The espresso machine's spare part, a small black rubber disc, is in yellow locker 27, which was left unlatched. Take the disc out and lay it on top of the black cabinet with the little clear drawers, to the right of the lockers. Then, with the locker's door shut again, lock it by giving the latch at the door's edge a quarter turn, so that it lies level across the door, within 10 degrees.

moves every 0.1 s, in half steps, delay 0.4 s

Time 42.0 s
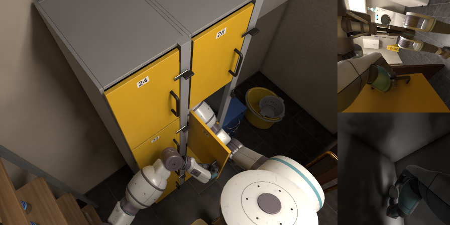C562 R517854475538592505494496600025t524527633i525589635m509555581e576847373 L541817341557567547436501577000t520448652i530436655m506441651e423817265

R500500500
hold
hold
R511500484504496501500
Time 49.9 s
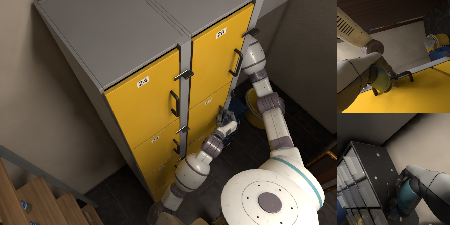C562 R557799536516592535413497548030t523523635i524593637m509554583e618798418 L560816414484534593401499483000t521448652i530429657m505437653e478853291

R538450475497498495500 L554448465506484493500i500495502m500491501
R554450465498496493500t502499501 L563432484509476492500
R562456457496496493500 L560426507512470489500t500501500e607504547
R569464455494496492500 L551424527514466487500e566476577
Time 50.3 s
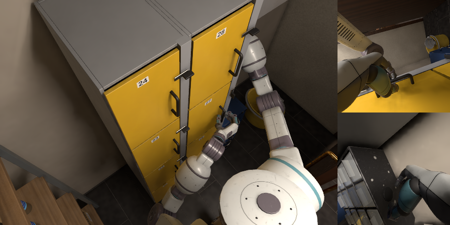C562 R558792535517592535412497548038t520518644i522599646m509554592e619795419 L562814408483534593402500482026t521466653i530418653m505421654e483855289

R569468455494496492500t500499500 L539422538515466490500e528452597
R567474453494496490500 L524430540515472492500e508442598
R571474449494496490500 L515442535512478493500e492442585
R573476448492496491500 L507460525510484494500e491454562
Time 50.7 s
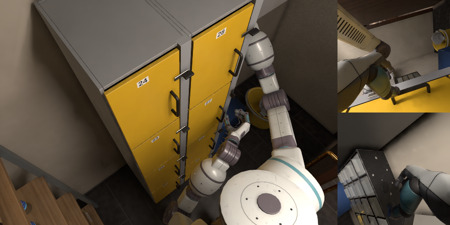C562 R568784528520592535411502546039t522518645i522599647m509554592e625793419 L572802406472530591405507469036t521471653i530414655m505414654e499858294

R572476450492494491500 L504468516507490496500e494468542
R564482456494496492500 L502484509e496484520
R552486463495496495500 Le498494508
R537490473495498495500
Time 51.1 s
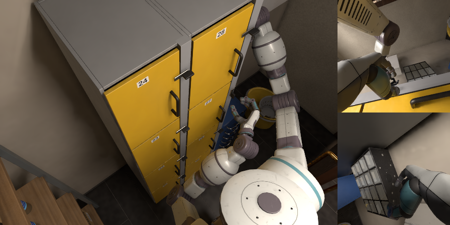C562 R584777518525591533410509543039t522517645i522599647m509554592e640792415 L577787414454523586415518450036t521470653i530414655m505414654e502845316

R526496482
R513496491
R505498497
hold
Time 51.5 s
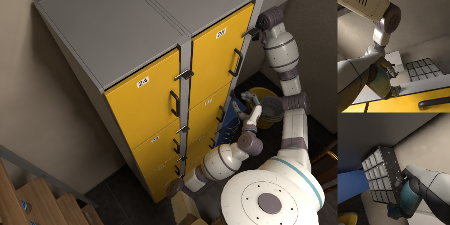C562 R597773509528591531409514539040t522517645i522599647m509554592e649791413 L577783416452522585417520448036t521470653i530414655m505414654e501843319

hold
L488502511t500498500i500503500m500502500e473482513
R500500500 L479502521t500494500i500506500m500505500e447464525
L473500528i500506500e442460527
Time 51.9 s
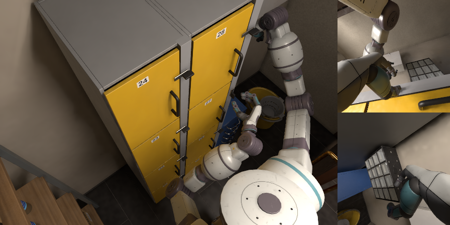C562 R600772507529591530409516539040t522517645i522599647m509554592e651790412 L577784416452522585417520448036t521470653i530414655m505414654e501843319

L478500525500500500500t500495500i500506500m500505500e456466523
L486502519t500496500i500506500m500505500e466472517
L492498512t500496500i500506500m500505500e473474515
L496498505500500500500t500496500i500506500m500505500e483484510
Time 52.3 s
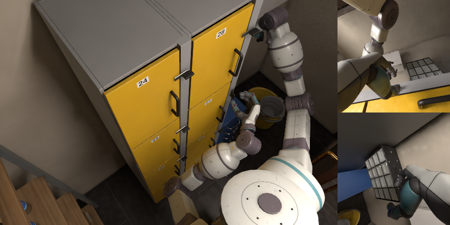C562 R600772507529591530409516539040t522517645i522599647m509554592e651790412 L574784418452522585417520448029t521467653i530418655m505417655e494838322

Lt500496500i500506500m500505500e493494504
Lt500496500i500507500m500505500
L500498500501500498500t500495500i500507500m500505500
L500500500506500493500t500501500i500506499m500505500e486496498
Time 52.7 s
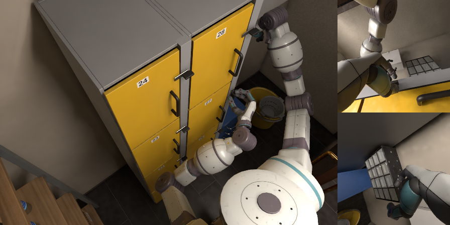C562 R600772508529591530409516539040t522517645i522599647m509554592e651790412 L572784422452522585417520448018t521462653i530425655m505423655e488834325

L500500500513500485500t501493498i500505498m501502499e470488498
L498500501517500476500t502479493i500511495m501506497e459484497
L498502501521500471500t504467487i499517492m501509495e458486494
L498502499524500467500t505465485i499517491m500512494e460486495
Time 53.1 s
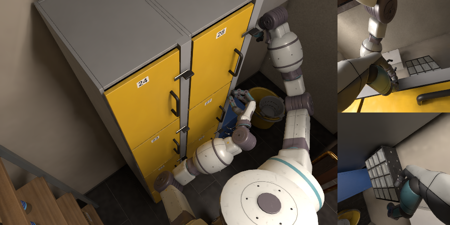C562 R599772508529591530409516539040t522517645i522599647m509554592e651790412 L572784422452522585418521448007t521459654i530433655m505428655e487833325

L499500502524500467500t506465486i499518492m500515493e468490495
L499500502524500467500t507465486e491514481
L499500502524500465500i499517492
L498500501524498465500t508465485e528554458
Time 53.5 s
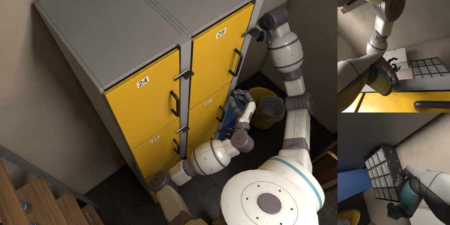C562 R599772507529591530409516539040t522517645i522599647m509554592e651790412 L572784422455519587423541452005t519457653i530437653m506427655e479830324

L498500501524498465500
L498502501526498468500e527536470
L498502501526498468500e510510493
L498502501524500467500e495484517
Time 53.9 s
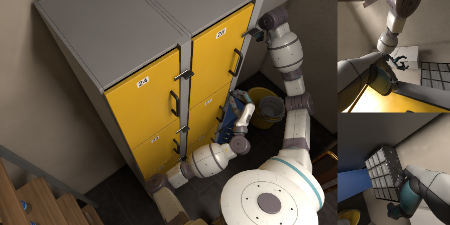C562 R600772508529591530409516539040t522517645i522599647m509554592e651790412 L572784422460514590435565461005t518457653i527437654m505427655e480836318

L498502501524500465500e503488518
L499502502524500465500t510466486m501516492
L499502502522498465500e539520494
L499502502522498465500
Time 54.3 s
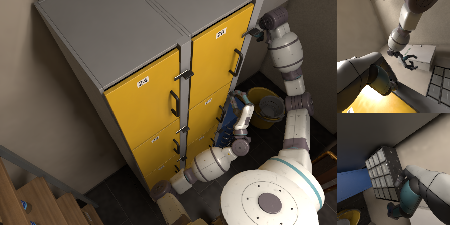C562 R600772507529591530409516539040t522517645i522599647m509554592e651790412 L572784422461506592451583474004t518457653i527437654m505427655e482838316

R500500500 L499502502522498465500
L499504502524500465500
L499504502522500465500
L499504502522500467500e548508507
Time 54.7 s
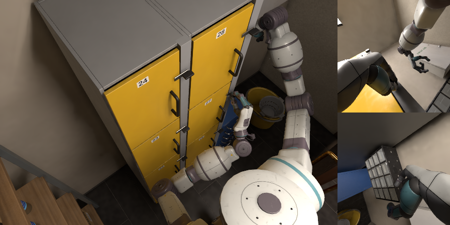C562 R600772507529591530409516539040t522517645i522599647m509554592e651790412 L572783422462499593472596489004t518457653i527437654m505427655e487840317

L501504502522498467500
L501504502522498465500
L501504502522500465500e546492521
L501504502522500465500e534478535
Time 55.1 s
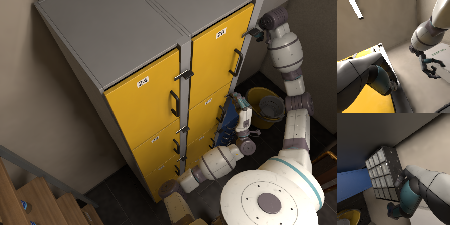C562 R600772507529591530409516539040t522517645i522599647m509554592e651790412 L572783422462493592492600505004t518457653i527436654m505427655e493843316

L501504502522500467500
L501504502517500469500
L501502502513500475500t511466486m502518491
L499502502507500483500
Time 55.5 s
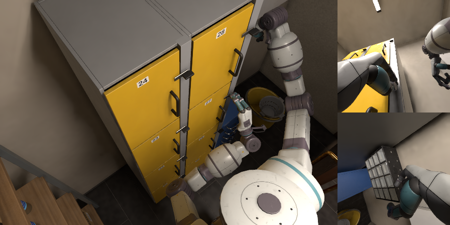C562 R599772507529591530409516539040t522517645i522599647m509554592e651790412 L572783422459486590514597522004t518456653i527436654m505427655e502843319

hold
Lt513466486m500520490
hold
Lt511474491i502513494m500516492
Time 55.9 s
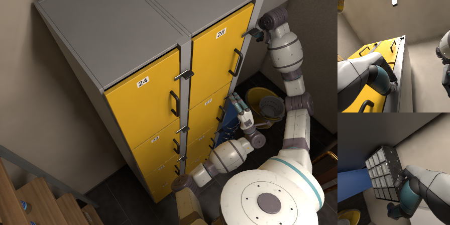C562 R600772507529591530409516539040t522517645i522599647m509554592e651790412 L572783422457481588532588535005t517456652i527437654m506425656e509841323

L499504502499500496500t504491498i501504499m501506498
Lt501500500i499499500m501500500
L499502502t501501500m501499500
Li499499500
Lt501501500m500499500
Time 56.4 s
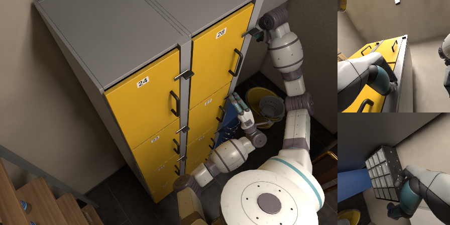C562 R600772507529591530409516539040t522517645i522599647m509554592e651790412 L572783422456481588533587536005t516457653i528437653m506425656e510841323

Lt501503500i500498500m500497500
Lt502507500i500490500m499494499
Lt503509500i501482500m499491498
Lt503509501i502483500m499492499
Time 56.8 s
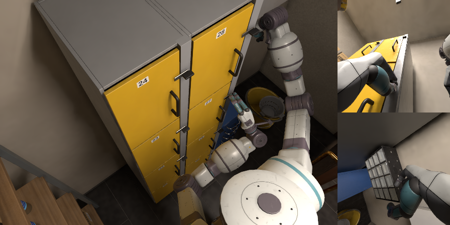C562 R600772507529591530409516539040t522517645i522599647m509554592e651790412 L572783422456481588535587536009t516458653i527434654m507423656e511841323

Lt503509500i503487500m500492499
Lt502510500i502490500m500492500
Lt501511500i501490501m500490500
Lt500507500i500493500m500493500
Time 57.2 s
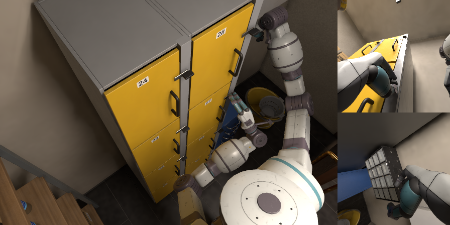C562 R599772507529591530409516539040t522517645i522599647m509554592e651790412 L572783422456482588535587536023t518464653i527425654m506417655e511841323

Lm500498500
hold
hold
hold
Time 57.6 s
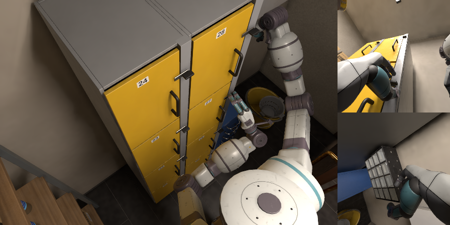C562 R600772507529591530409516539040t522517645i522599647m509554592e651790412 L572783422456482588535587536048t521476653i529408654m506406655e511841323

L501500498
L503500497
L507500491
L509500484
L512502472499500502500e495504495
L510504457496500505500
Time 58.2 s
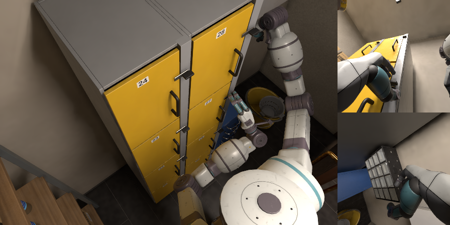C562 R600772507529591530409516539040t522517645i522599647m509554592e651790412 L572783422456482588535587536054t521480653i529405654m506404655e511842323

L505504445493500510500
L495506438489500516500
L483508441486500521500
L477508450486500521500
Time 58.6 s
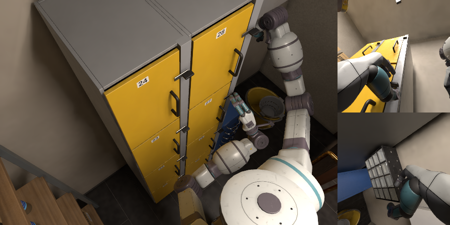C562 R600772508529591530409516539040t522517645i522599647m509554592e651790412 L574783418456482588534587535054t521480653i529405654m506404655e510843321

L478506460489500518500e443506475
L483504472492500512500e457500484
L488502482495498509500
L494502490
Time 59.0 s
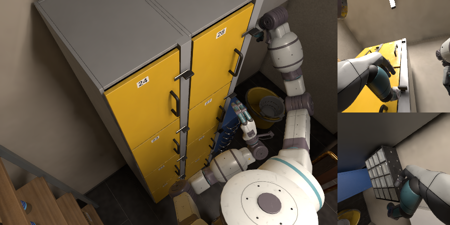C562 R600772507529591530409516539040t522517645i522599647m509554592e651790412 L573785406458485590524593527054t521480653i529405654m506404655e500847314

L499502498499500502500
hold
hold
L500500500
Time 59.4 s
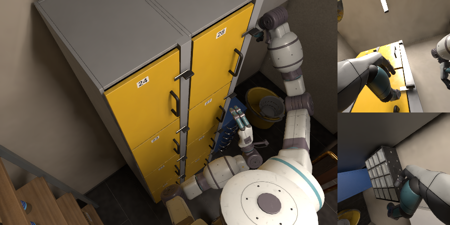C562 R599772507529591530409516539040t522517645i522599647m509554592e651790412 L570785400459487590516596522055t521480653i529405654m506404655e494847311

hold
hold
hold
hold
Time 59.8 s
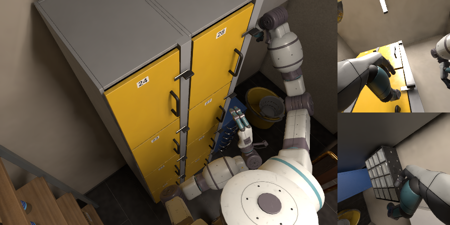C562 R599772507529591530409516539040t522517645i522599647m509554592e651790412 L570786400459487590516596521055t521480653i529405654m506404655e494847311

hold
hold
hold
hold
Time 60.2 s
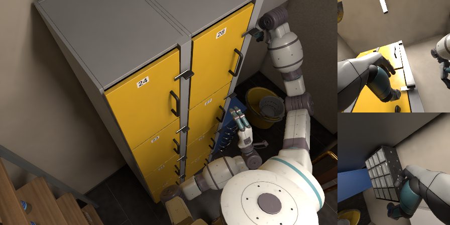C562 R600772507529591530409516539040t522517645i522599647m509554592e651790412 L570786400459486590516596521055t521480653i529405654m506404655e494847311

hold
hold
hold
hold
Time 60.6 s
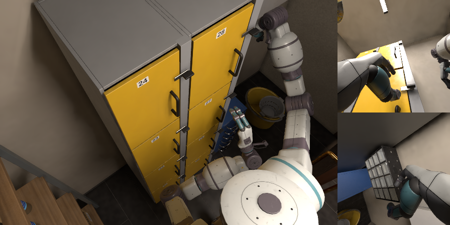C562 R600772507529591530409516539040t522517645i522599647m509554592e651790412 L570786400459487590516596521055t521480653i529405654m506404655e494847311

done
